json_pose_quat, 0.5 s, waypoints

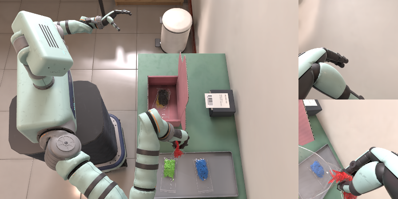R 471 -274 270, -2 -31 -95, 99 -12 2, 0, tips 11 28 105, 21 38 104, 4 41 106. L 363 376 217, 72 -68 9, -66 -72 -20, 81, tips 13 10 103, 18 -89 104, 3 -89 105. Camera 322 -424 1152, 8 37 -93, 98 -19 1
{"right": {"position": [0.471, -0.274, 0.270], "rotation": [0.112, 0.740, 0.653, -0.113], "gripper": 0.000, "thumb": [0.011, 0.028, 0.105], "index": [0.021, 0.038, 0.104], "middle": [0.004, 0.041, 0.106]}, "left": {"position": [0.363, 0.376, 0.217], "rotation": [0.201, 0.598, -0.313, 0.710], "gripper": 0.081, "thumb": [0.013, 0.010, 0.103], "index": [0.018, -0.089, 0.104], "middle": [0.003, -0.089, 0.105]}}

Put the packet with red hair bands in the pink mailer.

{"right": {"position": [0.461, -0.128, 0.193], "rotation": [0.084, 0.754, 0.644, -0.098], "thumb": [0.015, 0.048, 0.097], "index": [0.016, 0.029, 0.100], "middle": [0.004, 0.033, 0.102]}, "left": {"position": [0.364, 0.376, 0.216], "rotation": [0.201, 0.598, -0.314, 0.710]}}
